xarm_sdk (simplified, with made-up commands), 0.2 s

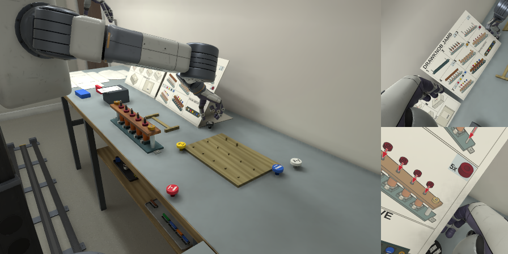R 658 -189 56, 0 0 -100, 88 -48 0, 43, tips 15 17 124, 24 76 125, 6 76 126, -10 40 66, -21 40 60. L 511 377 432, 0 0 -100, -77 64 0, 96, tips 15 12 123, 21 -106 124, 4 -106 125, -13 -107 122, -28 -104 102. Base. Camera -201 -862 509, 67 61 -42, 68 -74 -1
right.set_servo_cartesian([657.7, -188.6, 55.5, 179.9, -0.1, 61.3])
right.set_gripper_position(385)
right.move_thumb(15.3, 17.4, 124.5)
right.move_index(23.6, 75.8, 125.5)
right.move_middle(6.3, 76.0, 125.5)
right.move_ring(-9.8, 40.2, 65.9)
right.move_little(-21.2, 39.5, 59.7)
left.set_servo_cartesian([510.7, 377.2, 432.1, 179.9, 0.1, -130.0])
left.set_gripper_position(850)
left.move_thumb(15.1, 12.0, 123.1)
left.move_index(21.1, -105.7, 124.2)
left.move_middle(4.0, -106.2, 125.3)
left.move_ring(-12.5, -106.9, 121.6)
left.move_little(-28.1, -104.4, 102.2)
base.move(0.0, 0.0, 0.0)

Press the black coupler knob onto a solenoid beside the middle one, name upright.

right.set_servo_cartesian([657.4, -188.4, 37.6, 179.9, -0.1, 60.3])
right.set_gripper_position(384)
right.move_thumb(15.2, 18.1, 124.5)
right.move_index(23.7, 75.9, 125.5)
right.move_middle(6.3, 76.7, 125.6)
right.move_ring(-9.9, 40.2, 65.8)
right.move_little(-21.0, 39.6, 59.3)
left.set_servo_cartesian([510.8, 377.0, 432.1, 179.9, 0.1, -130.0])
